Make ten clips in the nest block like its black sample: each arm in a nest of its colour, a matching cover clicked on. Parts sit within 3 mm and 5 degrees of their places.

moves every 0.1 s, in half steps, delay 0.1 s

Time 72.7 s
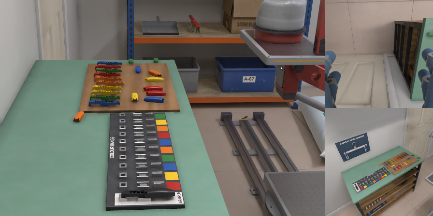C522 R489558724500600500509500400126t518426647i518574647m482574647r482426647e560450678

hold
B500504500
B500514500
B500528500
B500541500
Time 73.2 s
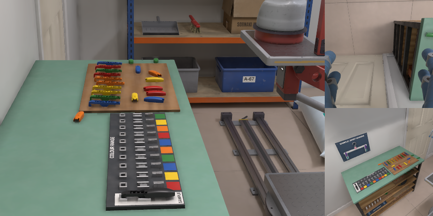C522 R490558721500600500509500400126t518426647i518574647m482574647r482426647e560450676

B500552500
B500561500
B500566500
B500567500
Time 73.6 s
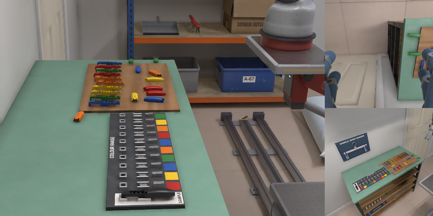C522 R492558699500600500509500400126t518426647i518574647m482574647r482426647e562450657

B501564500
B501559500
B500550500
B499539500
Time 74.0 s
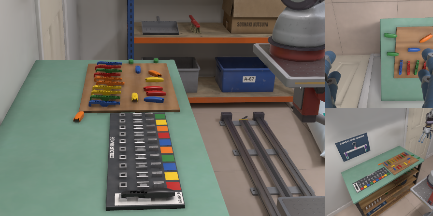C522 R494558673500600500509500400126t518426647i518574647m482574647r482426647e564450630

B500526500
hold
hold
hold
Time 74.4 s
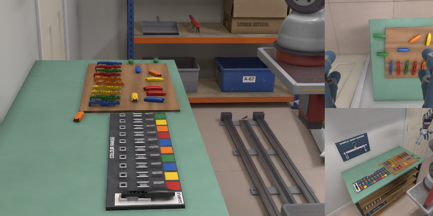C522 R495558664500600500509500400126t518426647i518574647m482574647r482426647e565450618

hold
hold
hold
R493506490t500503500i500497500m500497500r500503500
R483512479t500506500i500494500m500494500r500506500
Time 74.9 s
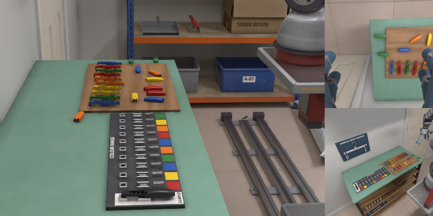C522 R495558665500600500509500400126t518426647i518574647m482574647r482426647e565450619

R472520462t500509500i500491500m500491500r500509500
R463526449t500510500i500490500m500490500r500510500
R452534432500502500500t500509500i500490500m500490500r500510500
R446540420t500507500i500490500m500490500r500510500
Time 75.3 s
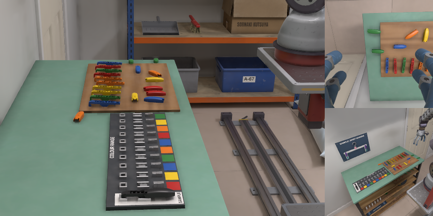C522 R489562656500600500509500400108t518438647i518562647m482562647r482438647e562451618

R446542411t500505500i500489500m500489500r500511500
R448542410t500505500i500489500m500489500r500511500
R452542408t500506500i500489500m500489500r500511500
R453544407t500508500i500489500m500489500r500511500
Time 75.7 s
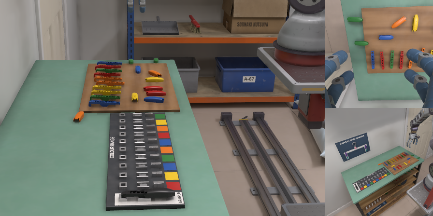C522 R478571638500600500508500400087t518446647i518549647m482549647r482451647e553454613

R459542404t500508500i500489500m500489500r500511500
R461542405t500508500i500489500m500489500r500511500
R467540403498502501500t500509500i500489500m500489500r500511500
R469540402t500509500i500489500m500489500r500511500
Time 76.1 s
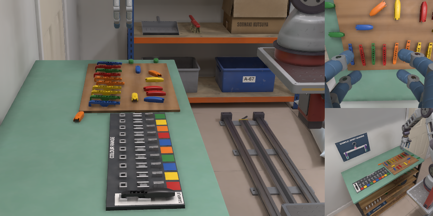C522 R470579619500600500508500400064t518456647i518535647m482535647r482464647e545458606

R474540399t500509500i500488500m500488500r500512500
R476542398t500509500i500488500m500488500r500512500
R480542398t500510500i500494500m500494500r500506500
R484540396500502500500t500511499i500494499m500494499r500506499
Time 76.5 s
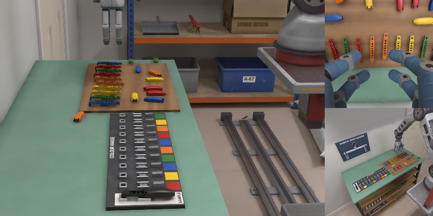C522 R465588598500600500507500400038t518468647i518522647m482522647r482478647e538463597

R488540396t500511499
R493540396t500506500
R495540397t500504500
R498538398t500500501
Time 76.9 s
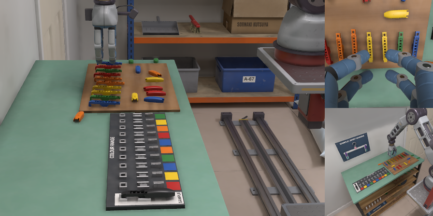C522 R463596577500600500506500400023t518479647i518518646m482518646r482482646e532468587

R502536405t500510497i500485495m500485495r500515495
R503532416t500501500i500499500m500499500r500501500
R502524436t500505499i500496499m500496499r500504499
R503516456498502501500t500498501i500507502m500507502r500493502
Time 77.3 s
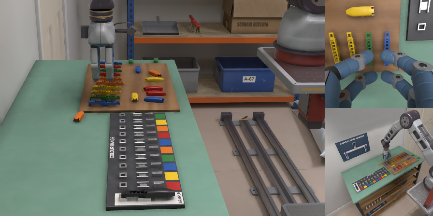C522 R463603558500600500506500400012t518484646i518512645m482512645r482488645e528473576

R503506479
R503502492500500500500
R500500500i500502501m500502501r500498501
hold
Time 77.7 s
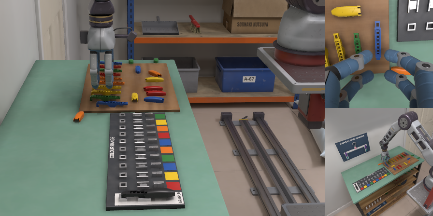C522 R463604554500600500506500400017t518483646i518517646m482517646r482483646e528475573

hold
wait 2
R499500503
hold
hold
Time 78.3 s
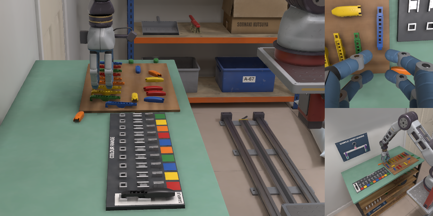C522 R463604555500600500506500400018t518483646i518517647m482517647r482483647e528475573

hold
R511500499
R522500500
R538502499500502500500
R544506498
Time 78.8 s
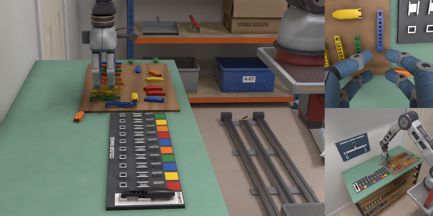C522 R465604555500600500506500400018t518483646i518517647m482517647r482483647e529474573

R543520496500502500500
R535534498
R524538499
R513532500
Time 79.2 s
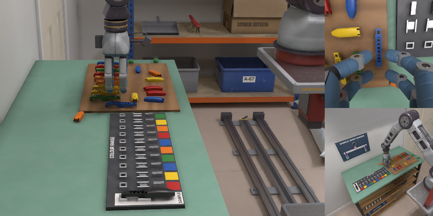C522 R473608554500600500504500400018t518483646i518517647m482517647r482483647e531472572

R504520500
hold
hold
hold
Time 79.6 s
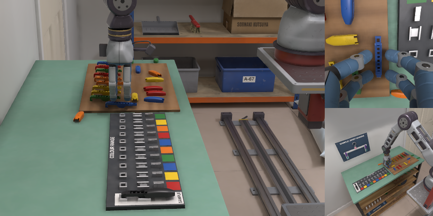C522 R475613554500600500504500400018t518483646i518517647m482517647r482483647e529474571

R498510501500502500500
R497520499500504500500
R497524499
R500520500
R500516500
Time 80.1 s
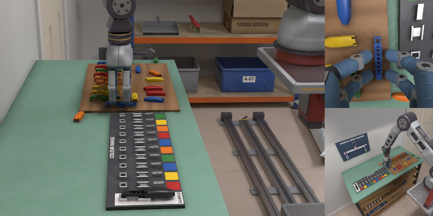C522 R475616554500600500503500400018t518483646i518517647m482517647r482483647e527476570

R500514500
R500510500
hold
hold
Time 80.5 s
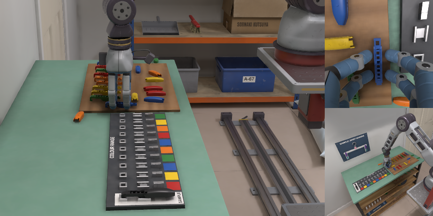C522 R475619554500600500503500400018t518483646i518517647m482517647r482483647e526477570

hold
Rt500503500i500496500m500496500r500504500
R500502500t500504500i500495500m500495500r500505500
Rt500504500i500495500m500495500r500505500
R500500500t500504500i500495500m500495500r500505500
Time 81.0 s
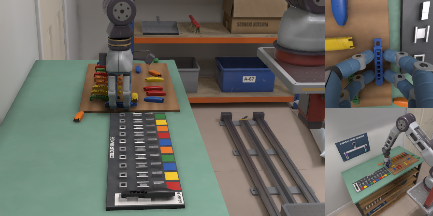C522 R475619554500600500503500400012t518486646i518514647m482514647r482486647e526478570

R500486500t500502500i500499500m500497500r500502500
R501474497t500503499i500494498m500495498r500505498
R503460483t500506497i500489495m500490495r500510495
R506454463500498500500t500508496i500486493m500486493r500514493
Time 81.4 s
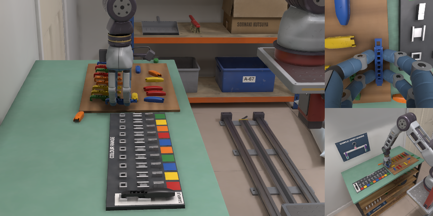C522 R475616554500600500503500400009t518488647i518512647m482512647r482488647e527476570

R513460433t500508496i500487494m500487494r500513494
R520476410499498498500i500488495
R523490394
R524496392499498498500
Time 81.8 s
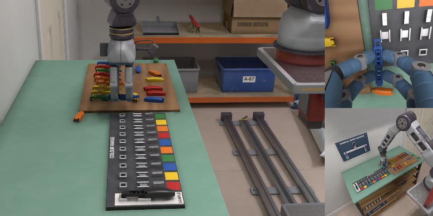C522 R478609539501600500504500400007t518488646i518511646m482511646r482488646e532472565

R523500390
R524500392499498498500
R522500393501496497500
R522500393
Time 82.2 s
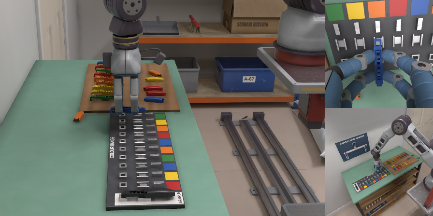C522 R483608517502600500505500400007t518488646i518511646m482511646r482488646e536475553

R522500393499498498500
R524502392499498498500
R522502393
R523506394499498498500
